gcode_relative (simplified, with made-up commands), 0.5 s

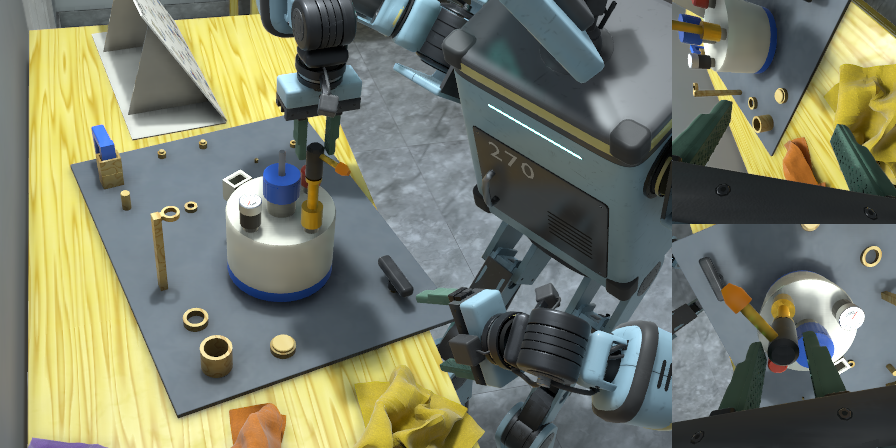R 400 -209 1125, 0 -1 -100, 92 -38 1, 35. L 460 106 1035, -7 -78 -62, 5 62 -79, 90. Base. Camera 1127 541 1911, -54 -52 -67, -73 68 6

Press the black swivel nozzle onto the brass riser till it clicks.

T1 G91 G1 X-0.2 Y-0.6 Z19.6
